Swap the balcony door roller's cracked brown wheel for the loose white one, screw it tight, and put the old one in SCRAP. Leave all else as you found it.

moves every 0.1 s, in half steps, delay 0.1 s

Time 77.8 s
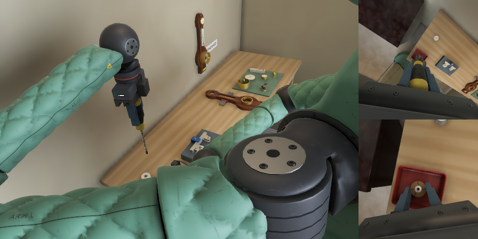C537 R483706397461592507517500599037e599661476 L460608393500600500520500598029e391585294

R502514500
hold
hold
R502498500
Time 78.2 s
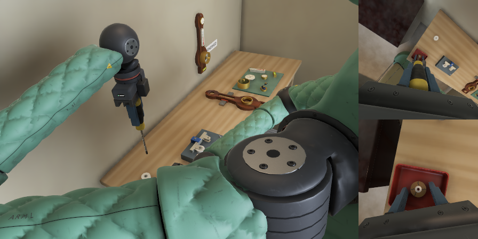C537 R483709397461592507517500599054e599662475 L460608393500600500520500598029e391585294

R502482500
R502462498
R502438500e478470516
R497422505e473462521
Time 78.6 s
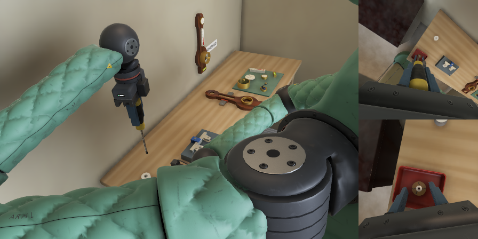C537 R483703397461592507517500599054e598661476 L460608393500600500520500598029e391585294

R474426525500504500500e469460520
R451448543500506502500
R433474558500506502500
R426492566500508502500
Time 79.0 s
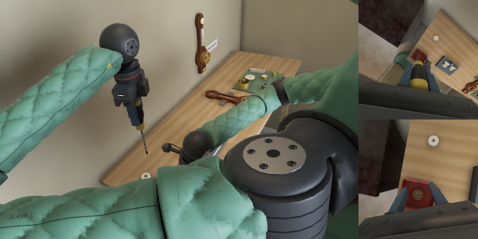C537 R475689404461592508520500598054e593653480 L460608393500600500520500598029e391585294

R426500564500508502500
R424500566500508502500
R426500566500508502500e464478500
R428506563502508502500
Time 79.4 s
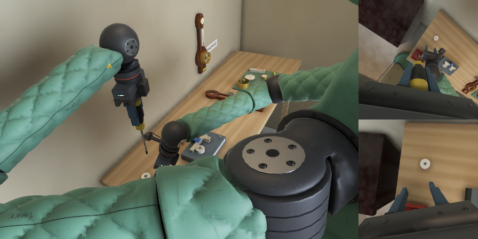C537 R458689418461592510526500597054e586649480 L460608393500600500520500598029e391585294

R440526553502506502500
R456546540500504502500
R477548522
R495538507500502502500
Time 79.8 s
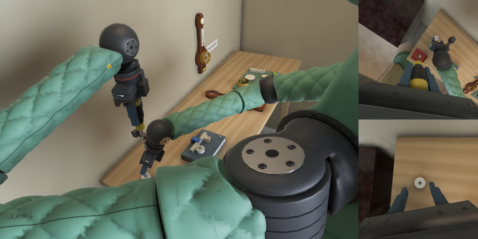C537 R445695429461591512530500596054e580648478 L460608393500600500520500598029e391585294

R502522500
hold
hold
hold
R498514500500500500497
